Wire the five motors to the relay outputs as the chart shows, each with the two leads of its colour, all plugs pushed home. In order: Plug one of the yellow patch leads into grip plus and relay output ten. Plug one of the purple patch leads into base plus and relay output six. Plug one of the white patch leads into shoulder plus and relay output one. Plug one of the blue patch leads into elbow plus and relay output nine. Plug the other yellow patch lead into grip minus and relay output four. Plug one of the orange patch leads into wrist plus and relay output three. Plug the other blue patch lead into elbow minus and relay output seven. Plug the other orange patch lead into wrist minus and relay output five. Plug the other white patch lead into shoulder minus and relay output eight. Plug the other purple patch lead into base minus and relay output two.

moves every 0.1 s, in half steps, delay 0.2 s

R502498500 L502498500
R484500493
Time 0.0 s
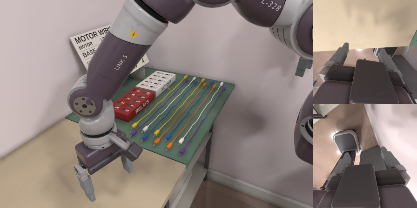C532 R651603463500600499572500570094e651482435 L469610339500600500572500569094e519503336

R456500483
R424498471
R400498463
R384500456
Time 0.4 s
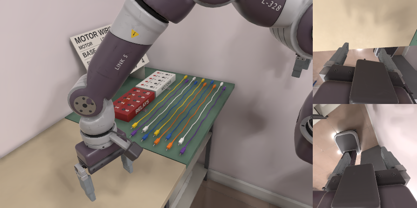C532 R642603461501600499572500570094e646481433 L470609339500600500572500569094e519503337

R380500454
R380498456499500504500
R382498456
R397498459
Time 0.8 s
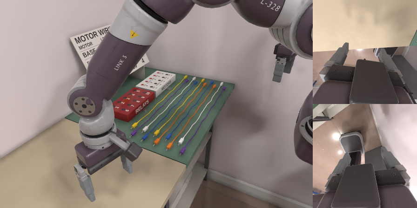C532 R618603452502600500572499570094e633481428 L469610339501600500572500569094e519503336

R421498469
R450498481
R480500491
hold
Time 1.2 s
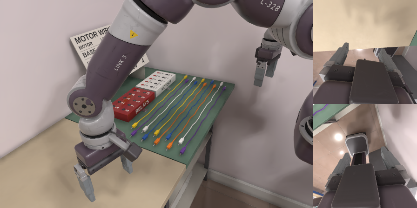C532 R601603446501600500572499570094e624483425 L469610339501600500572500569094e519503336

hold
hold
hold
hold
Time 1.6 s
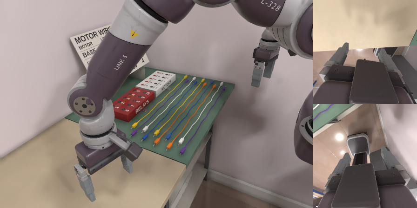C532 R600603446500600499572500570094e624483425 L469610339501600500572500569094e519503336

R504498499
hold
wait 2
B503498502
B510493506
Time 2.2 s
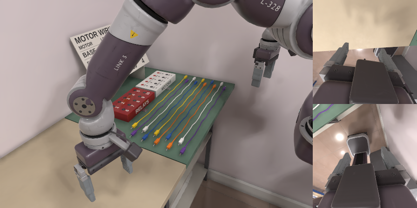C532 R600603446500600499572500570094e624483425 L469610339501600500572500569094e519503336

B520486512
B530480518
B539474524
B546469528
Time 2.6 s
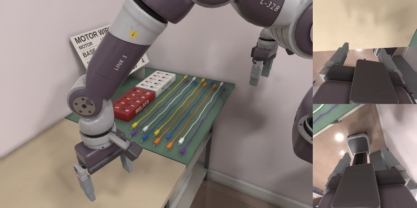C532 R597603451500600500570500571094e620483434 L469609340500600500570499571094e518503342

B552466531
B555464533
B557463534
R502498500 B556463534
